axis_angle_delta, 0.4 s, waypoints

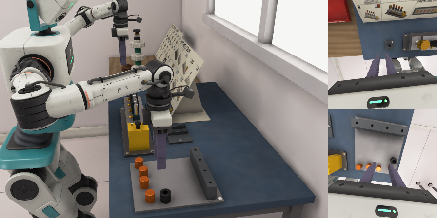R 410 -450 105, 0 1 -100, -1 -100 -1, 49. L 353 284 180, 0 0 -100, 7 -100 0, 21. Base. Camera 294 -1216 627, 15 89 -43, 99 -17 -1

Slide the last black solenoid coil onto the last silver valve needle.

right position: 0.6 -5.7 -4.8; rotation: -0.95 -0.31 -0.01 0.7; gripper: 4.7
left position: 0.0 0.0 0.0; rotation: 0.92 0.38 -0.03 0.1
base: 0.0 0.0 0.0
